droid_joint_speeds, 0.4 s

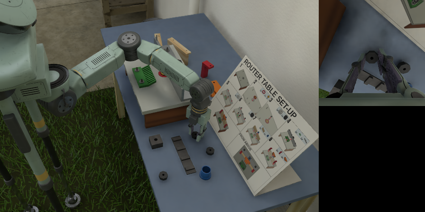R joints -32 100 95 96 81 84 -99, 740 -145 28, 0 0 -100, 59 -81 0, 31. Torso joints 586. Base. Camera 344 -894 1030, 21 67 -71, 96 -29 1

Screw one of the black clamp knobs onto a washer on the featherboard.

[0.00, 0.02, -0.02, 0.00, -0.02, 0.02, 0.00, 0.82, 0.000, 0.000, 0.000, 0.000]
